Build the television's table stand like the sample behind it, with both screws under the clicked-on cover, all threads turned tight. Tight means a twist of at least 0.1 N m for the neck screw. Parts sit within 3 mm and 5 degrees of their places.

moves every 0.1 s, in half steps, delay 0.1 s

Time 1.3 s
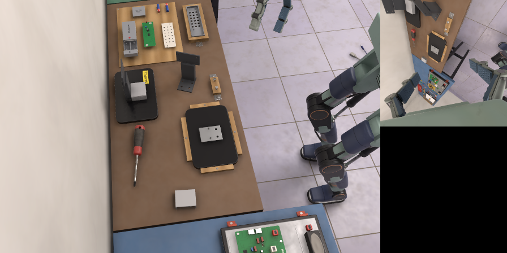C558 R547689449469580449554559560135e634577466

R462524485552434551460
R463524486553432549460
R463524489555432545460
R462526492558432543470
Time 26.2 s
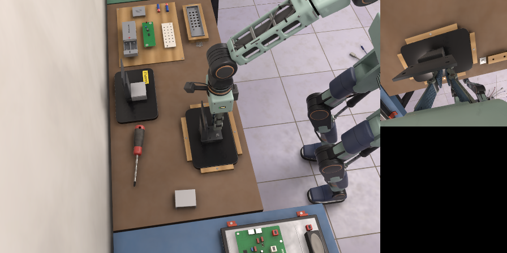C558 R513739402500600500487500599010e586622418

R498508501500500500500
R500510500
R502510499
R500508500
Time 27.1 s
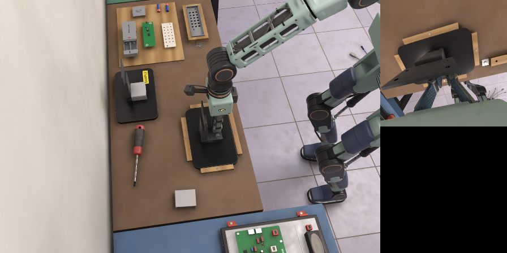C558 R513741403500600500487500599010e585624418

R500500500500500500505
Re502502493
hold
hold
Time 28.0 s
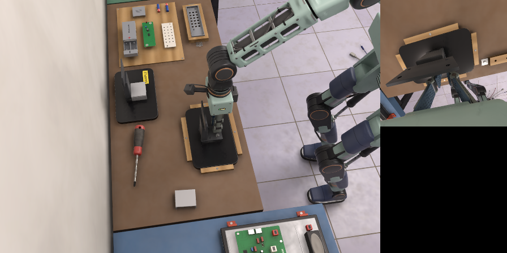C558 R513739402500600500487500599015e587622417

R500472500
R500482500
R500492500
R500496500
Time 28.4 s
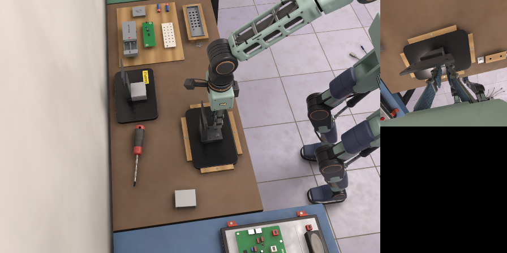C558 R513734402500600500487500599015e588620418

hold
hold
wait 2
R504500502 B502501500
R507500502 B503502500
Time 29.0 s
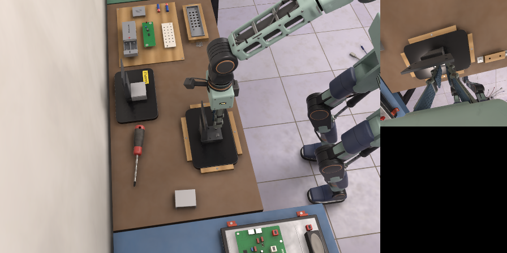C558 R513734402500600500487500599015e588619418

R508500504 B504502500
R509500505 B505503500
R514500507 B506504500
R514502507 B507504500
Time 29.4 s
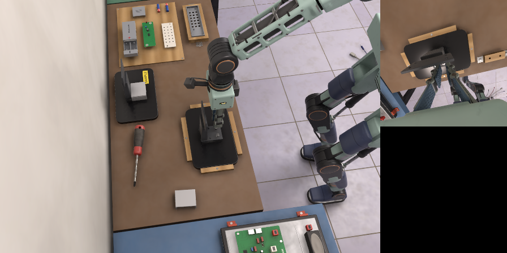C558 R513733403500600500487500599015e587618417

R516500507 B508504500
R519500510 B509505500
R522500511 B510506500
R522500511 B511506500
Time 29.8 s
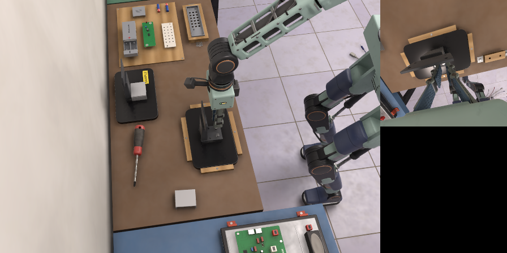C558 R513734403500600500487500599015e585614416

R523500512 B512506500
R523500512 B512507500
R526500513 B513508500
R529500513 B513508500
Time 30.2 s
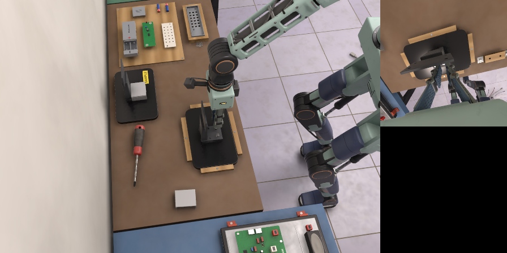C558 R513734403499600500487500599015e583611414

R528500516 B514508500
R528500516 B514508500
R528500516 B514508500
R530500514 B515508500
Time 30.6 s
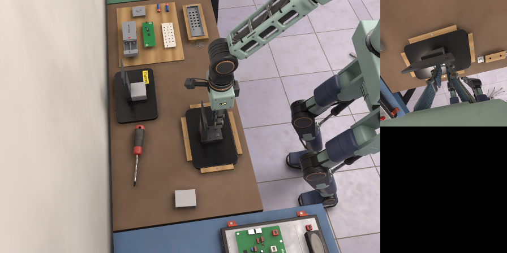C558 R513734402499600500487500599015e580607412

R530500514 B515508499
R528500516 B514508499
R530500517 B514508500
R530500514 B514508500
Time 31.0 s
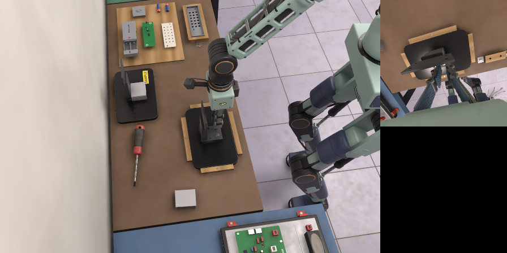C558 R513734403500600500487500599015e576603411

R529500513 B514508500
R527500514 B514508500
R527500514 B513507500
R524500514 B513507500
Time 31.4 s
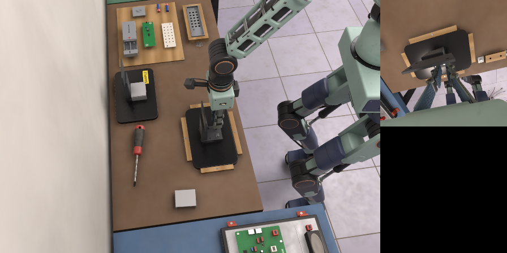C558 R513734402499600500487500599015e573599409

R523500512 B512507500
R522500511 B511507500
R522498511 B510506500
R520500512 B510505500
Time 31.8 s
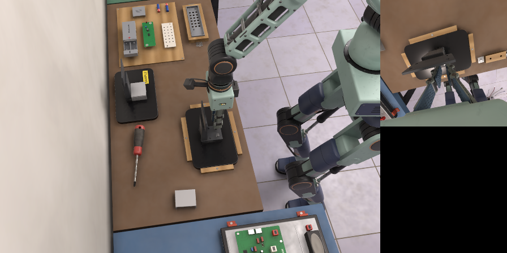C558 R513734402499600500487500599015e569597408

R518500509 B509505500
R515500509 B508504500
R514500507 B506504500
R511500507 B505503500
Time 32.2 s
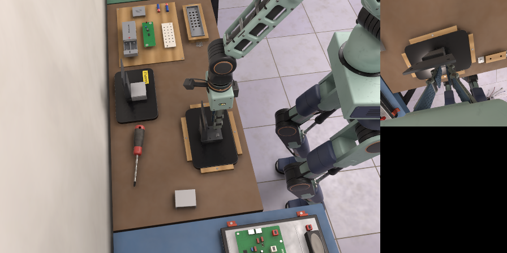C558 R513734402500600500487500599015e567595407

R508500504 B505503500
R508500504 B504502500
R505500503
B501500500
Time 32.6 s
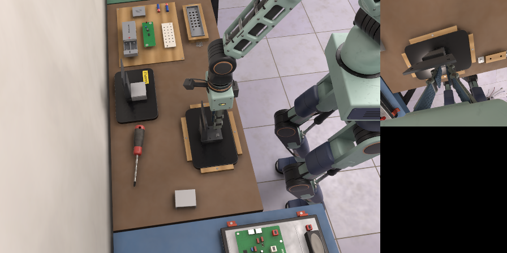C558 R513734402500600500487500599015e566594407

hold
hold
hold
R501496502500502500540
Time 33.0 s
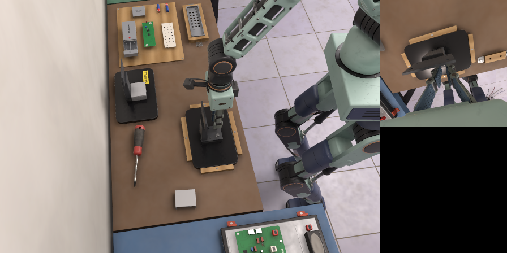C558 R512734402500600500487500599015e566594407

R504482502497506500540
R509462505497514500540
R512432508494528499536
R509410511490540498500
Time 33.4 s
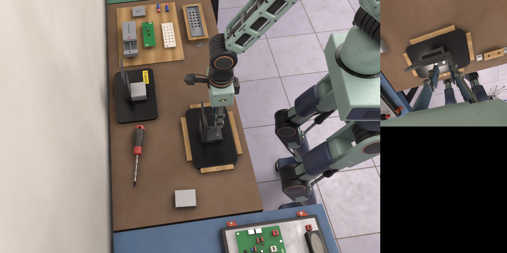C558 R513730403500600499492501600036e569591408

R488402510487548497500
R458410509486556496500
R424438502486558493500
R398466498485556491500
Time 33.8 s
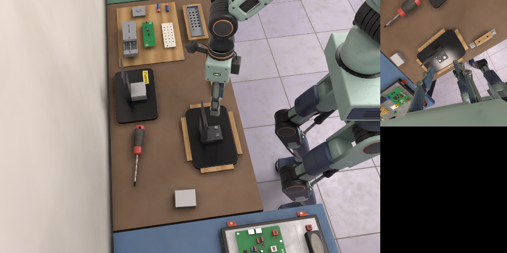C558 R511709405499599490528510596059e579584414

R384496494485552491500
R382516491487550490500
R385536489487554490500
R388552486485558489500
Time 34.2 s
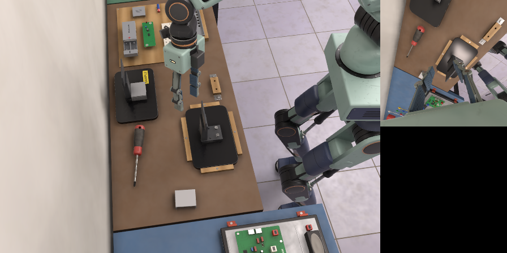C558 R487706404501598480564515576060e563594413

R398566486483564486500
R403576486480568482500
R411582490481570480500
R421580492481564480500
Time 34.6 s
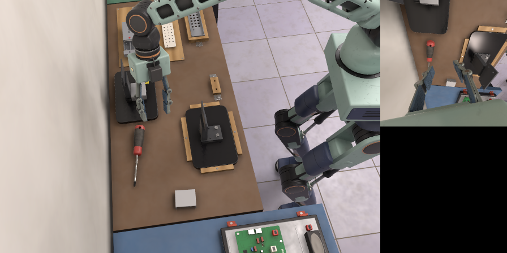C558 R462721400501594466595510530060e539622416

R442560496486548486500
R462540498492532491500
R480518498495516497500
R493508501
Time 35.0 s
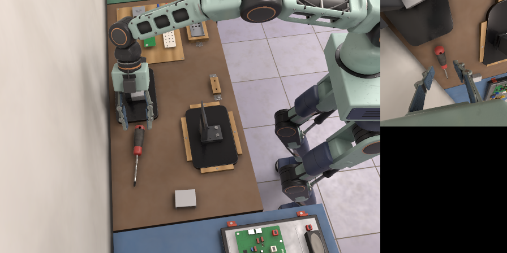C558 R451732399500591458600499499060e532636420

hold
hold
hold
hold
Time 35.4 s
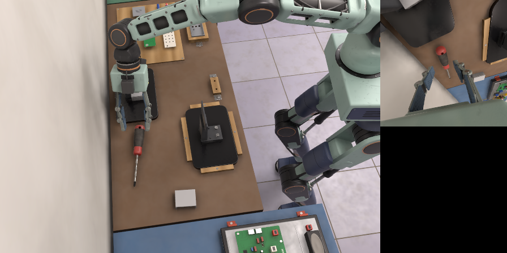C558 R451733400499590457600500498060e532636420

hold
R500510497
R502522496502502499500
R504538492
R502544490
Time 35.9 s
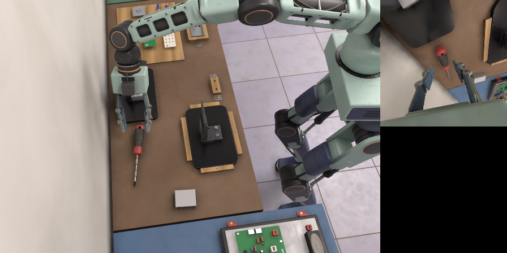C558 R451735399499591458600500498059e532637420

R501542492
R502536493
R500524497e498516491
R500516497
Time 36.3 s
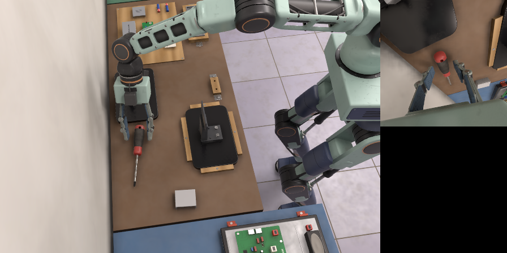C558 R452745397499591458600500497060e530643418

hold
hold
hold
hold
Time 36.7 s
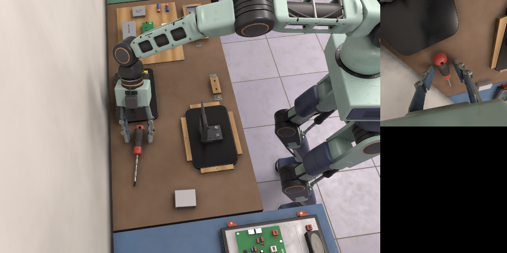C558 R452746397499591458600500497060e530643418

R500500500500500500460
R500500500500500500460
R500500500500500500460
R500500500500500500460
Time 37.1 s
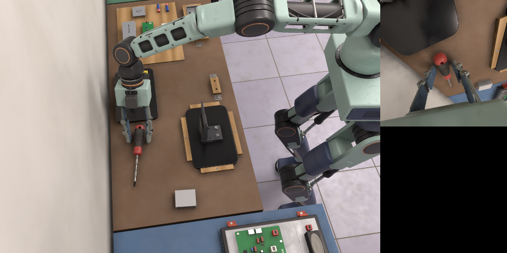C558 R452746397499591458600500497043e530643418

R500500500500500500463
hold
hold
hold
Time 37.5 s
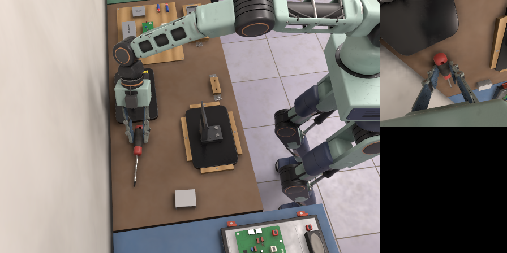C558 R452746397499591458600500497032e530643418

R501490502
R503476503501498502500
R508456509509494511500
R520442518519486520500
R533434530534478535500
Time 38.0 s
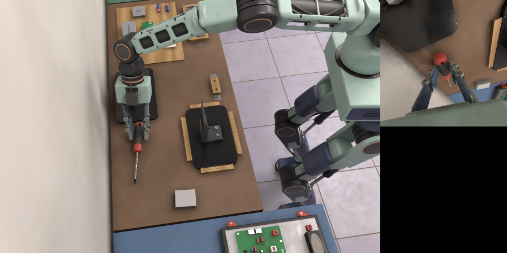C558 R452741398497592460600503499032e532637416

R544434541544472544500
R553432549555466548500
R558430556566462549500
R558432556568462545500
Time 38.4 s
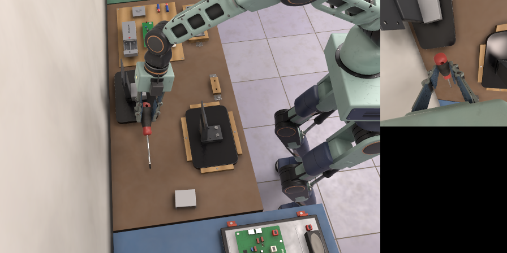C558 R463725408467594492590534529032e558603402

R557436554570466541500
R549448550569472534500
R542460545568476529500
R537466545567478528500
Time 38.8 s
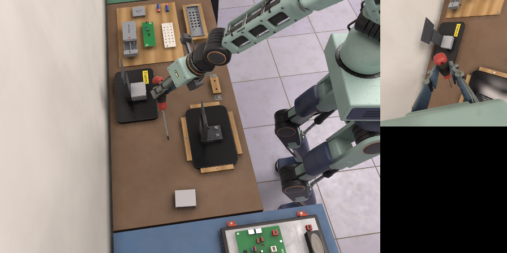C558 R475713420439576524567532567032e579599381

R533478543568482527500
R529494541567486525500
R518506529552490519500e541648392
R510516518530496512500
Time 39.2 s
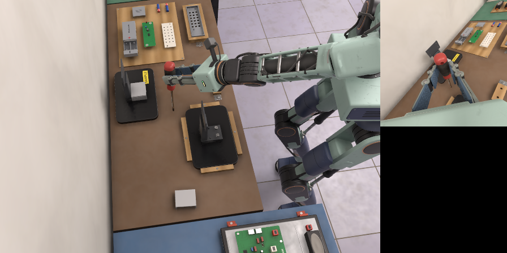C558 R482710428423545545553506585032e591626354

R503520510513500503500
R501514502
R500506500500500500500
hold
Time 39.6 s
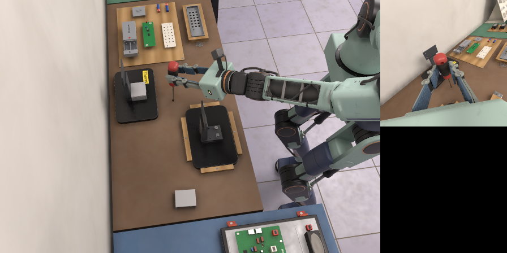C558 R483713430422539548552500585032e592634350

hold
R499504498
R499506498
R499508498
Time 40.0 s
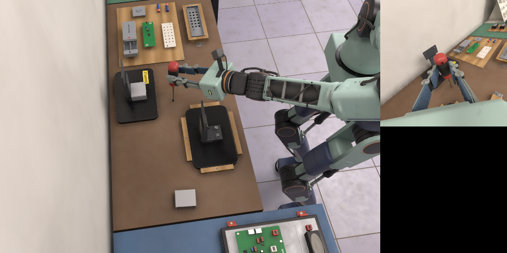C558 R483713430421539548552500585032e592634350

R499510498
R497510500496500495500
R497508500488500482500
R497508500480500470500
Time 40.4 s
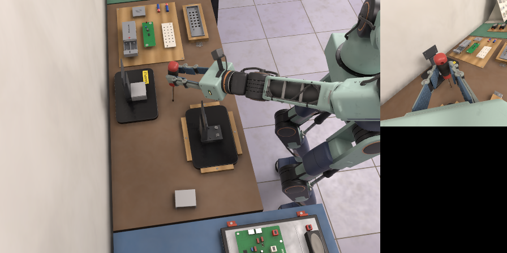C558 R483712430423543547552500585032e590629353

R498510501478500464500
R501512502478498464500
R501514502478500464500
R500514503478500464500
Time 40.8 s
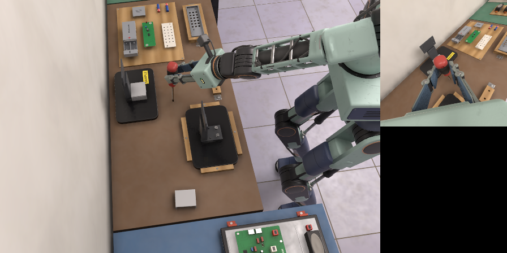C558 R482712430434564540552500585032e583610368

R500514503478500464500
R500516503478500464500
R501516504480500462500
R503516503480500462500
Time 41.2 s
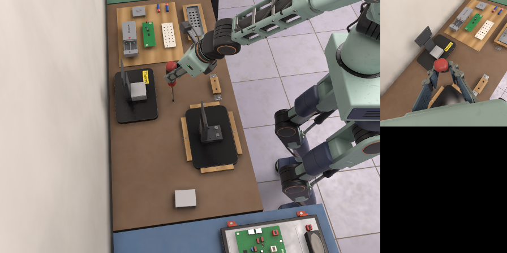C558 R481711431452583529552500585032e577596388

R501516504478500464500
R503518503478500464500
R503518503478500464500
R501518502478500464500
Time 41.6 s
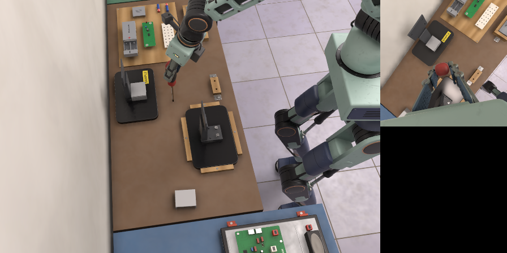C558 R480711432476596515552500585031e566594405

R500518503477500462500
R501518502481500467500
hold
R504518499495500491500
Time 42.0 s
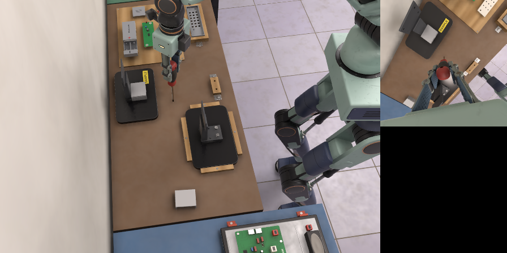C558 R479711432495600503552500586031e557599412

hold
hold
R504504499
R507490499497498497500
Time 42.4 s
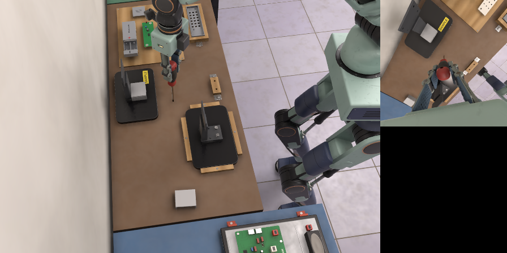C558 R479711432496600503552500586031e557599412

R513480497497486497500
R519474495500466497500
R533472486502440496500
R540468480502418496500
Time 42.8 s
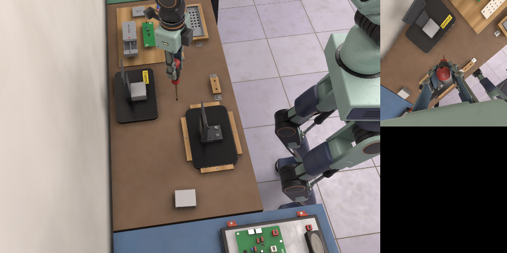C558 R483707431498600502535499594031e559597413

R543470477501404494500
R544478474501398494500
R541484471501396494500
R539486468501394494500e530480512
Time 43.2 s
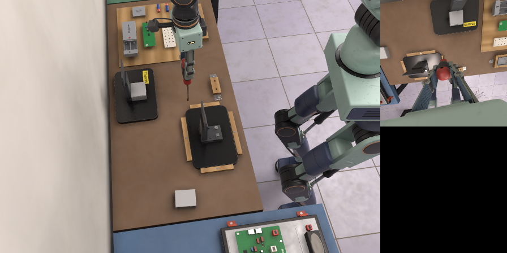C558 R492701426499600502463498593031e568589418

R539488468501396494500e529482510
R540490467499396496500e530480512
R541490469499396496500
R543490467499394498500
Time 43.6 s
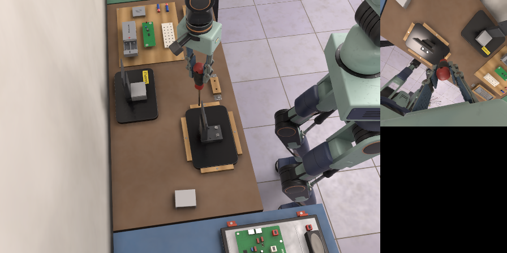C558 R501698419500600502408500538031e575584421

R540492464499396498500
R539492463499396498500
R534496459500394497500
R530500457502396499500
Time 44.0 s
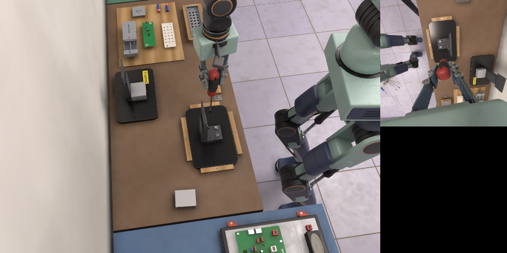C558 R510697411499600502408500461031e583580424

R521508462500400500500
R516514469499410498500
R508516481499430498500
R504514489499454498500
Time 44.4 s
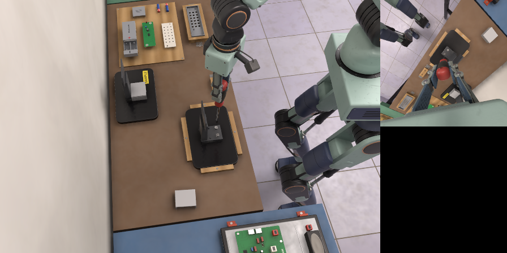C558 R514699403498600501460501408031e585580425

R502506496497478500500
R500502500498494501500
hold
hold
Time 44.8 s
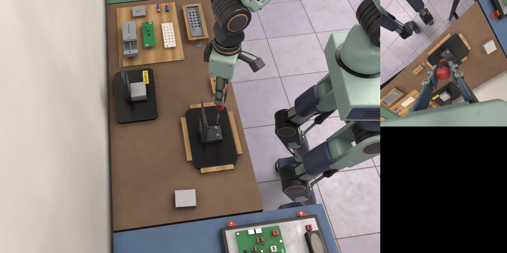C558 R515700402498600500470499405031e584580425

R500500500502500499500
hold
R500500500500500500500
hold
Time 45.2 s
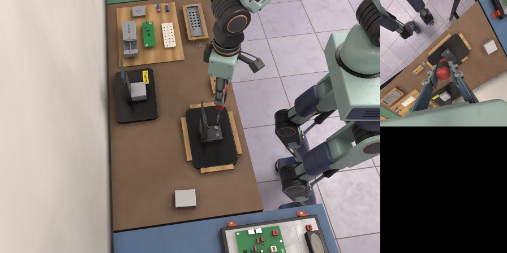C558 R514700402498600501470500405031e584580425

hold
hold
R496500501
R493502504499500498500
R491504505
